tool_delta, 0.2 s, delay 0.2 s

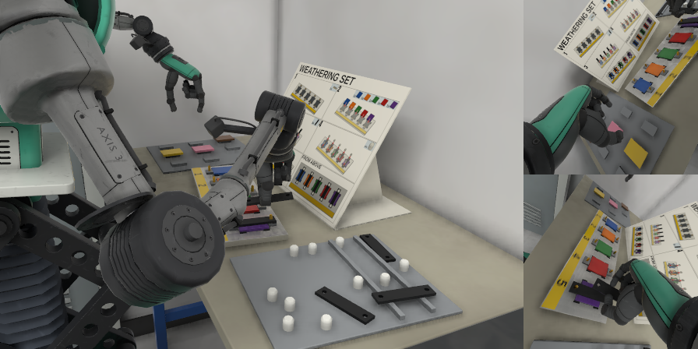R 5 354 789, 0 100 -1, -9 1 100, 9, tips 18 29 107, 18 62 109, 7 44 63, -10 42 56, -22 41 51. L -194 258 1177, 0 100 0, -99 0 10, 35, tips 15 -12 124, 15 -81 126, 7 -43 74, -10 -40 66, -21 -39 60. Base. Camera 413, 0 35 94, 100 0 0

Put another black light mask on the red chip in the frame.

R543565513500500486491t499504497i501492496m500500500r500500500l501499501 L500500500500500500501t500500500m500500500r500500499l500500500 B500500500
